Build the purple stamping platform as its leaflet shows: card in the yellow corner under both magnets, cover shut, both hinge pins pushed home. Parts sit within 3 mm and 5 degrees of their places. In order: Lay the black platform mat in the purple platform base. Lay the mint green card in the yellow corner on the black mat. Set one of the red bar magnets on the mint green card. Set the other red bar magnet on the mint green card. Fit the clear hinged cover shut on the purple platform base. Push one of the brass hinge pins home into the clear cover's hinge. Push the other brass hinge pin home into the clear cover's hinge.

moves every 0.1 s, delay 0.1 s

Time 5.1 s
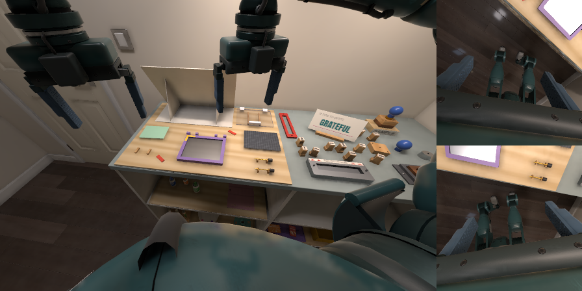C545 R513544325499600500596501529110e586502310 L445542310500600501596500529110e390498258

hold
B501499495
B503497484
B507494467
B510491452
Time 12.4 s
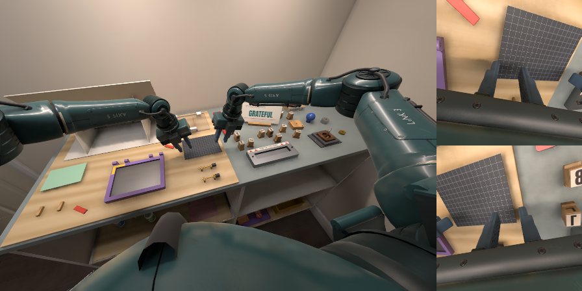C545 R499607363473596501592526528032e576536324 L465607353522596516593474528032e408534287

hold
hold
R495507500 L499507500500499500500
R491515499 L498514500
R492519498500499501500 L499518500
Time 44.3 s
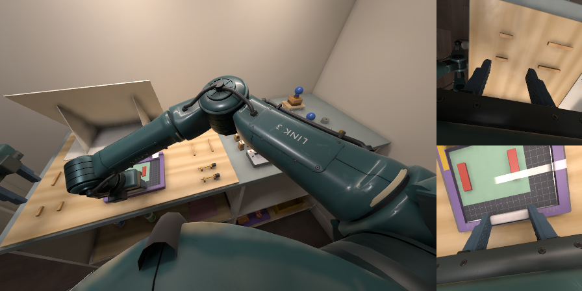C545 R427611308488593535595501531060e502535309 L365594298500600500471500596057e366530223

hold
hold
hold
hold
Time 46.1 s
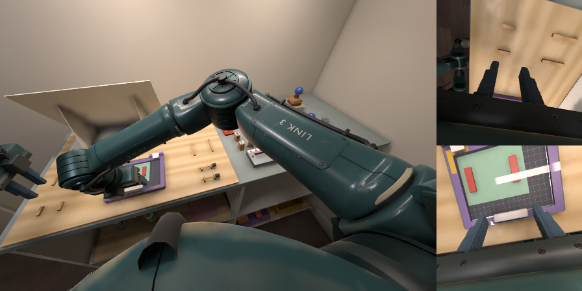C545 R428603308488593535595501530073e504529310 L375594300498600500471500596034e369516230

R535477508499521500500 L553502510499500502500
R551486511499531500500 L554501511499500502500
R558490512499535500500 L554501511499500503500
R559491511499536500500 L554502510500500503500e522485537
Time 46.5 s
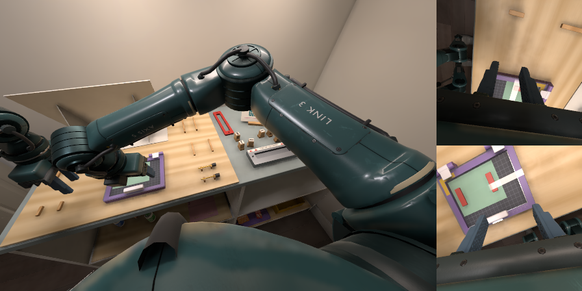C546 R443594311499593536600501498073e514522316 L397595304494600498471500596034e375510244

R559491511498537500500 L554502510500500502500e525486538
R559491511498537500500 L554502510499500502500e528489539
R558491511499536500500 L553501510499500502500e532492539
R558491510499536500500 L553502510499500503500
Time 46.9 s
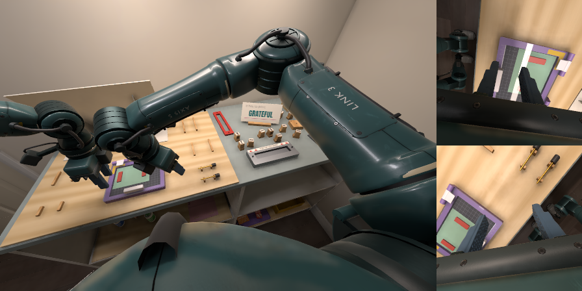C545 R467590316516594530586502448073e530519322 L420596309490599497471500596034e387505260

R558491510499536501500 L553501511500500503500
R558491510499536501500 L554502511500500503500
R558492509499536500500 L554502511499500502500
R557491509499536500500 L554502510499500502500e545502530
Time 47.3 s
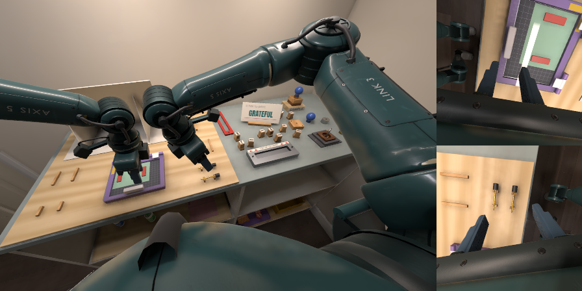C545 R491586321527595517549502413073e552517325 L442597313485599496471500596034e404504276

R556491509499536501500 L553502510499500503500e544506527
R555491509499536501500 L553502510500500503500
R555491509499536501500 L554502511500500502500
R554491509500536501500e555499480 L554501511500501502500
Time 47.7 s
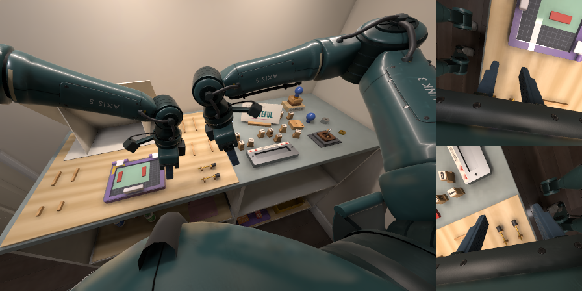C546 R515582325530596500499501400073e576517321 L465598318481598494471500596034e423508286

R554491509500536501500 L554502511499500503500
R553490510500535501500 L553502511499500503500
R553491510501535501500 L552502510500500503500
R553491510501535500500 L544505508500501502500e538526507
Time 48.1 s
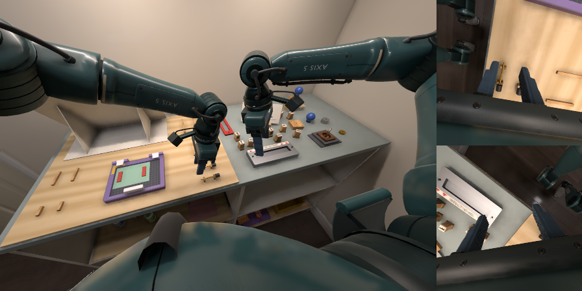C545 R537578329524596486449500414073e598519310 L487598322477597492471500596034e444514291

R551491509501534500500 L530513505e522532507
R543492509501529500500 L515519503500500500500e509531506
R532494507500522500500 L505521502e503526505
R521496505500514500500 L500517501e498518503
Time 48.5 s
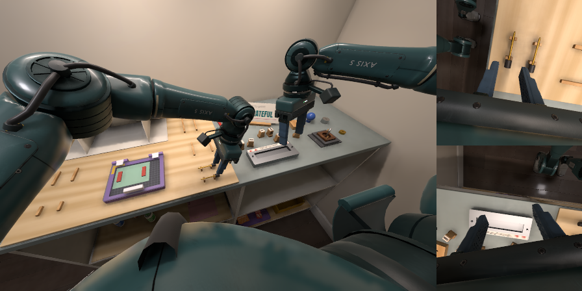C546 R557574333514597478416500446073e610523300 L499604324475597492471501596034e450527294

L499509500e498510502
L500502500e499504501
hold
R500500500
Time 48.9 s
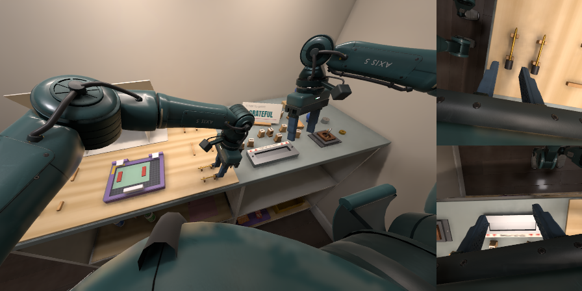C545 R561574334512597477412500453073e612524298 L499607324475597492471500596034e450529294

R500500500500500500500 L500504500
L501513500500499500500
L502519499
L501518499
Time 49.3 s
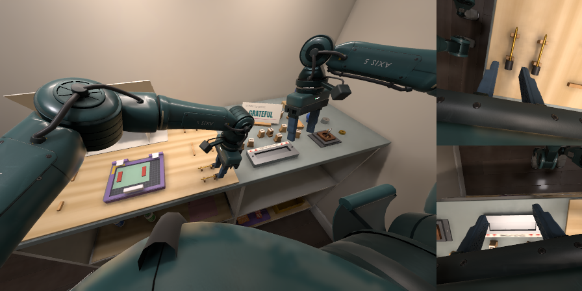C545 R561574334512597477412500453073e612524298 L499611324475597492470500595034e451532295

L500512500e500513501
L500506500e500508501
Le500501500
L500500500
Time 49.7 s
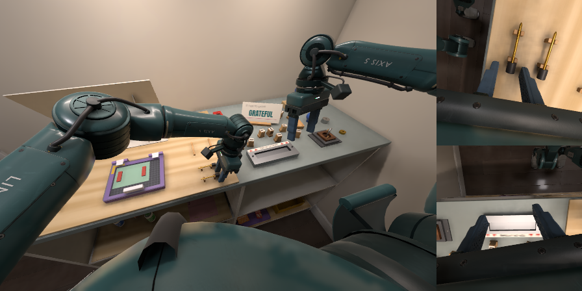C546 R561574334512597477412500453073e612524298 L499615324475597492470500595034e451535295

hold
R500499500500500500462 L500500500500500500466
L500500500
hold
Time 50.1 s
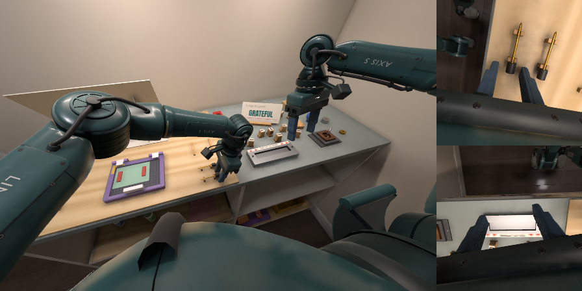C545 R561573334512597477412500453065e612524298 L499615324475597492470500595028e451535295

hold
hold
hold
hold
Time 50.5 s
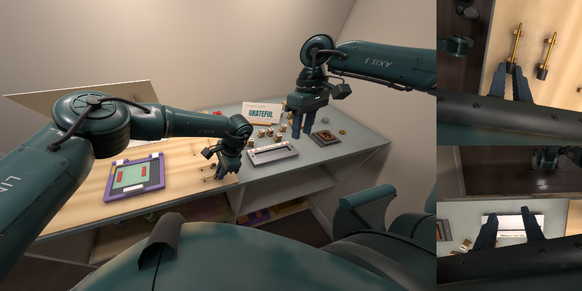C545 R561573334512597477412500453035e612524298 L499615324475597492470500595012e451535295

hold
L500494500
L500483500
L492474498500495500500
L478474492500484500500
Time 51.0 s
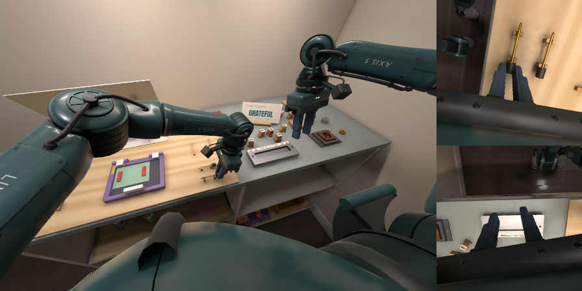C546 R561573334512597477412500453035e612524298 L499610324475597492470500595012e449531295

L463478488500473500500
L455483485499467500500
L452486484499465500500
L452489485499465501500
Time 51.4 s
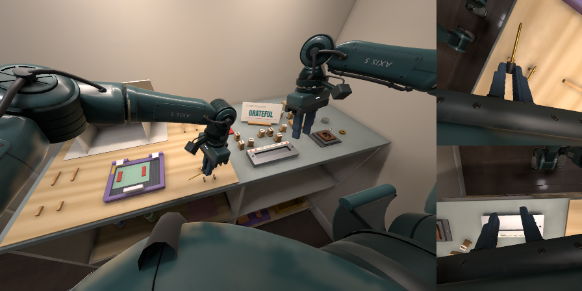C545 R561573334512597477412500453035e612524298 L483602319481597484436500577012e429523293

L451491487499465501500
L450493490499464501500
R494502500500504500500 L449495493500464500500
R483507500500513500500 L450498495500465500500
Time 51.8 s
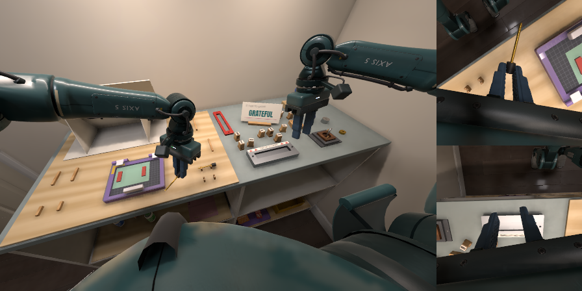C545 R561574334512597477411500454035e611524299 L463598314491597476406500535012e408520284

R470512500500523500500 L449499498500465500500
R460515500500530499500e485494516 L449500499499465501500
R455517501501534499500e482494518 L449501500499465501500
R454518501501535500500e482497517 L449501500500465501500
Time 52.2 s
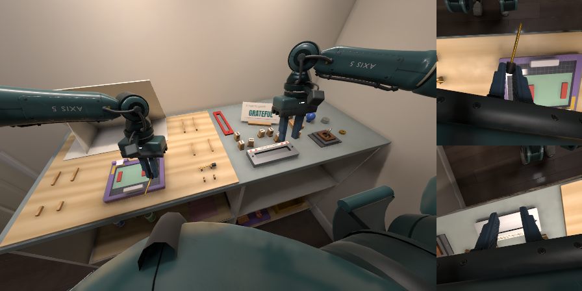C546 R547579334504597474401500487035e605522305 L442598313504596474401500485012e391519272

R454518500500535501500e481497516 L449501501500465500500
R454518500500535501500e480498516 L450501501500465500500
R454518501501535500500 L449501501500465501500
R454518502501535500500 L448501501500465501500
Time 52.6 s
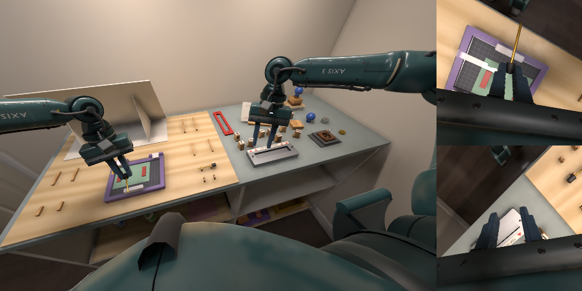C545 R528587334491597476407500537035e597521312 L420598313516596480422500438012e379521259

R454518502501535500500 L449501502500466501500e480511470
R454518502500536500500 L450502503500466501500
R455518503500536501500 L451504507500465501500
R456518503501535501500 L455507513500465500500
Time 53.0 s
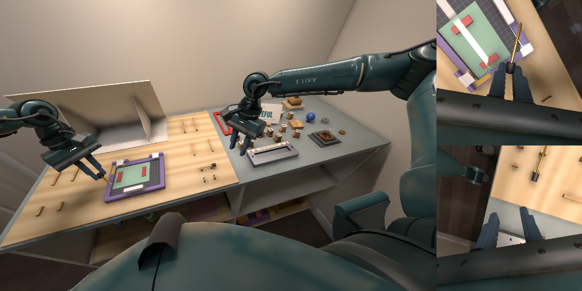C545 R508594334481597483437501578035e586521319 L399599314524597490462500408012e372525248

R462519502501530500500 L460511520500465500500
R473522502501520500500 L465515527500466501500
R486523502500511500500e483504507 L473516528501470501500
R496522501 L482513525501477501500
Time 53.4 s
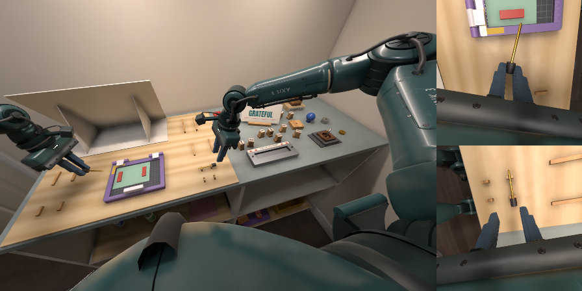C545 R495603335476597492469500595035e576522323 L383604323526596502511499401012e373529251

R500517500 L489509517501485501500
L496504509
R500502500
hold
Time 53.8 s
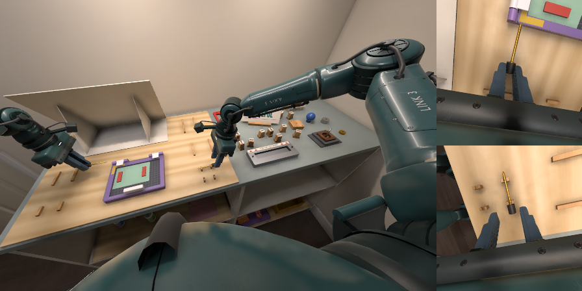C546 R494608335475597492471501596035e574524323 L378607329525597508529500404012e374531254

hold
R500508502
R500516505500499500500
R500519504
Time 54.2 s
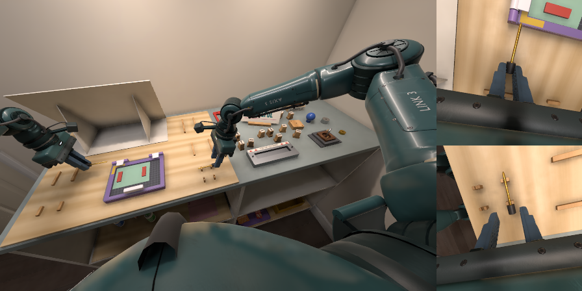C545 R494611336476597492470500596035e573526324 L379607329525597508529500404012e374531254

R500515502
R500509500
hold
hold
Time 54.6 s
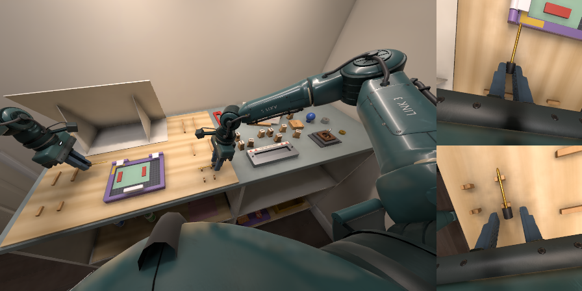C545 R494616336475597492470500595035e572528325 L379607329525597508529500404012e374530254

hold
R500500500500500500466
hold
hold
hold
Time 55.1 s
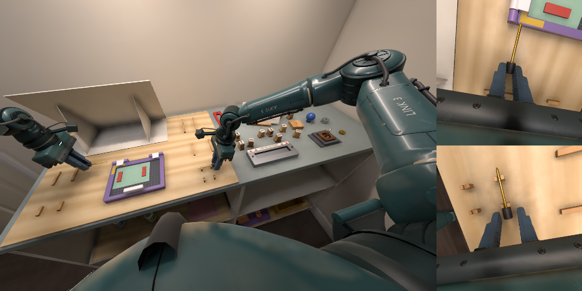C545 R494616336476597492470500595018e572528325 L379607329525597508529500404012e374530254

hold
hold
R500494501
R500484501
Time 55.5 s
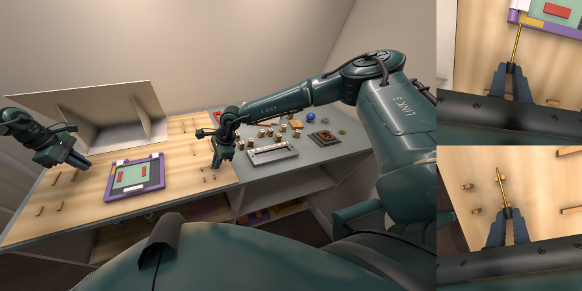C545 R494616336476597492470501595013e573528325 L379607329525597508529500404012e374530254

R494477503
R484479507
R471487512500500500500
R461495516
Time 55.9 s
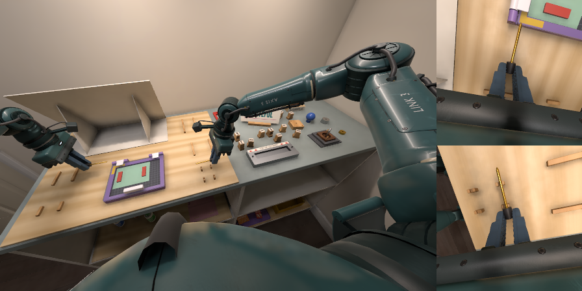C545 R490608339475597492470500595013e568525325 L379607329525597508529500404012e374530254

R456501518
R455502519
R457502519501501500500
R459501518
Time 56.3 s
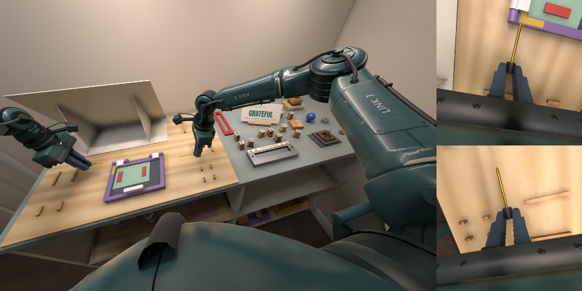C545 R472607346476597492470501595013e550529328 L379607329525597508529500404012e374530254

R466502515
R474501511500501501500
R485501507
R494500503
